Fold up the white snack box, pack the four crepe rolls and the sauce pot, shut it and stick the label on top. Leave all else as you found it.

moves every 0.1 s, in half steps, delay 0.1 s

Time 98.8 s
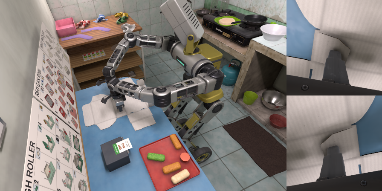C543 R434704470499600500464500593000e466630532 L446704438500600500464500593000e509644404

R502474499 L500478500
R502438499 L500448500
R501416502e511456507 L500424500
R502420508500500500520 L501422497500500500515
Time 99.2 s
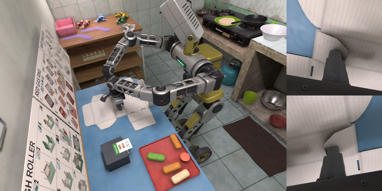C543 R434695470500600500464500593000e467625533 L446697438500600500464500593000e510639404

R510448529 L504442486502500495500
R517476550500500500540 L507466471505500488538
R520494564500500500522 L510486457506500483500
R520500564 L513496454508500482500
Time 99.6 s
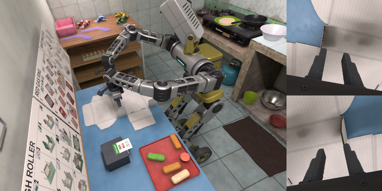C543 R436685478499600500464500593042e469620544 L447686434506600502464500593038e510636403

R514500541 L508500470505500488500
hold
hold
R500502500
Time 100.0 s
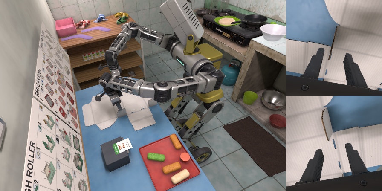C543 R439685485499600500464500593042e470620549 L449685429513599505464500593038e510636403

L500506500500500500497
L504534500500500500497
L507566501
L508578502
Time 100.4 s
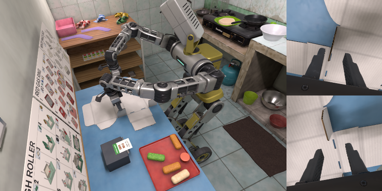C543 R439686485499600500464500593042e470620549 L450693429513599505464500593035e510640402

L508570502500500500489
L507542501
L503514501500500500476
hold
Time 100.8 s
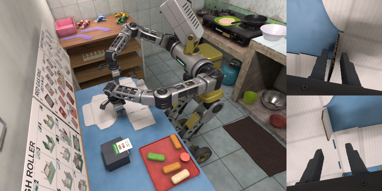C543 R439686485500600500464500593042e470620549 L451702429513599505464500593002e511645400

hold
hold
L500498500499500503500
R500508500 L502496499493500516500
R500516500500500500497 L503492501488500532500
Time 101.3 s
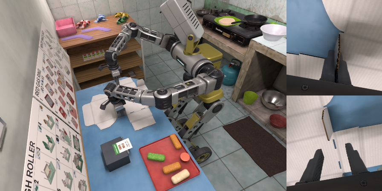C543 R439686485499600500464500593042e470621549 L451702429511599504464500593002e512644398

R500522500 L505490502482500545500
R499524498 L511490503479500553500
R499528498 L512490505479500556500
R499528498500500500497 L512492505479500556500
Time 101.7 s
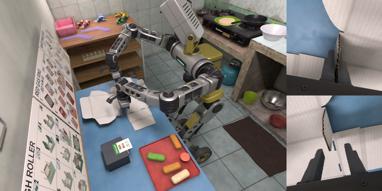C543 R439691485500600500464500593039e469623549 L453700429476597490463500593002e520639386

R500524500e497504495 L510496506480502550500
R500518500 L509496504485502538500
R500510500 L506498503492500523500
hold
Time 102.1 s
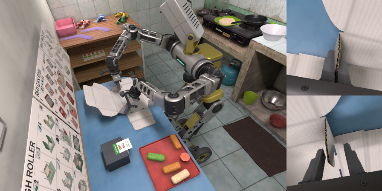C543 R439695485500600500464500593036e468624548 L455699430447582479463500593002e522637383

hold
hold
R499500498501500497486
R496498498502498496464
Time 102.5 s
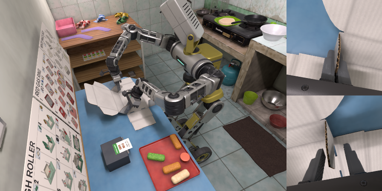C543 R439696485500600500464500593022e468624548 L455699430446581479463500593002e522637383

R499500498501498497500
R500500500
hold
hold
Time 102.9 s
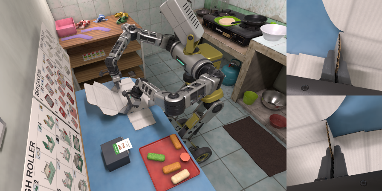C543 R438695484501600501463500593002e468624547 L455699430446582479463500593002e522637383

hold
L498500501499500503540
L498500501499500503540
L499500498498500501527
hold
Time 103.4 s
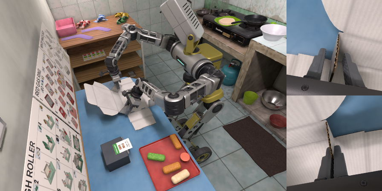C543 R438695484502600501463500593002e468624547 L455699431446581478463500593044e522637383

L505498502
L529492511
L558486522502500499500
L587484536502500496500
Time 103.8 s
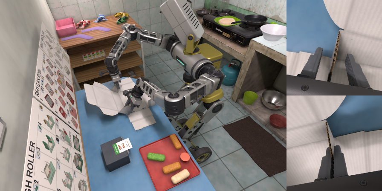C543 R438695484502600501463500593002e468624547 L461697433446581479463500593044e523636382

L607490543502500495497
L612508544
L609524542500500496500
L591530536502500495500
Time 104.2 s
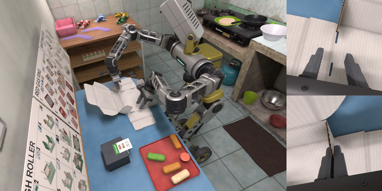C543 R438695484502600501463500593002e468624547 L482697441447583480464500593041e522636384

L565528525502498496487
L535518513
L512508505499500498472
hold
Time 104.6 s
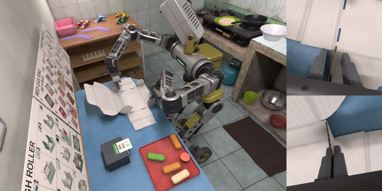C543 R438695484502600501463500593002e468624547 L494702446449584480463500593003e519639387

hold
hold
L500502500501500497500
L497500499506500485500
L496498498511500471500
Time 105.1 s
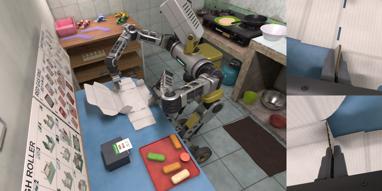C543 R438695484502600501463500593002e468624547 L494702446451585480463500593002e520638386

L494498497516500459500
L494498497518500451500
L492498498524500445500
L491498496526498440500
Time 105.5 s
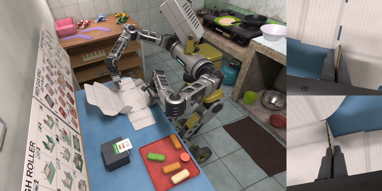C543 R438696484502600501463500593002e468625547 L492701445480598492464501593002e524639381

L491500496525498438500
L491500496523500439500
L491502496521500444500
L492502498521500447500
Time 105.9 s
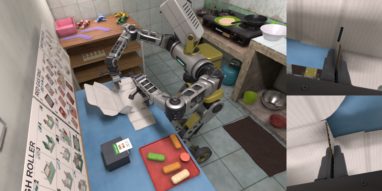C543 R438696484502600501463500593002e468624547 L489701444530595512463500593002e521646384

L495502498518500455500
L496502498512500468500
L500502500501500497500
L505500502489500525500e513472479
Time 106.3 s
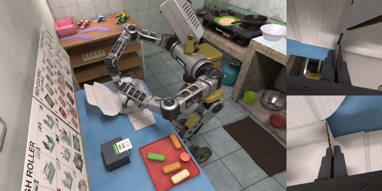C543 R438696484502600501463500593002e468625547 L488701444550584520463499593002e518650388

L511500503480500546500
L511500503479500553500
L509502504482500549500
L506502503486500540522
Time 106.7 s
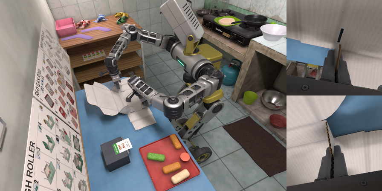C543 R438695484502600501463500593002e468625547 L490700445517598507463500593002e523641382

L503502501492500523500
hold
L500500500
L500500500499500503500
